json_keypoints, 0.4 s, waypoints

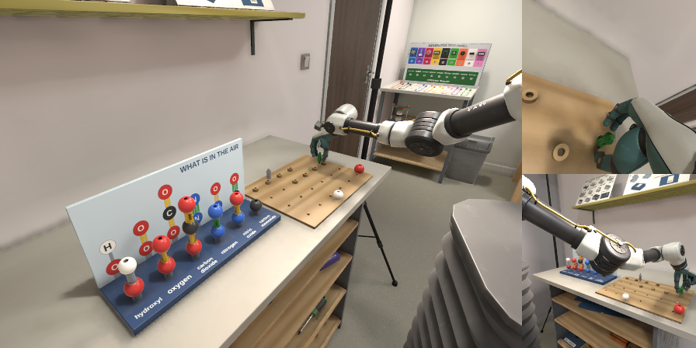R 457 -700 44, 0 1 -100, 71 -71 -1, 41, tips 15 19 124, 24 75 125, 6 75 125, -10 40 66, -21 39 59. Base. Camera 338 391 520, 29 -84 -46, -95 -32 -2
{"arm": {"points": [457.1, -701.2, 164.3, 435.2, -678.7, 44.5, 478.4, -722.1, 44.2], "thumb": [15.3, 18.7, 124.1], "index": [23.6, 75.1, 125.3], "middle": [6.4, 74.9, 125.1], "ring": [-9.7, 39.8, 66.0], "little": [-21.2, 38.9, 59.4]}, "base": [0.0, 0.0, 0.000]}

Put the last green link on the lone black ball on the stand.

{"arm": {"points": [456.4, -700.1, 161.5, 434.6, -679.0, 41.5, 478.4, -721.7, 41.6], "thumb": [15.2, 18.9, 124.1], "index": [23.5, 75.3, 125.4], "middle": [6.4, 75.2, 124.9], "ring": [-9.8, 40.3, 64.7], "little": [-20.9, 38.9, 59.0]}, "base": [-0.1, 0.7, 0.001]}
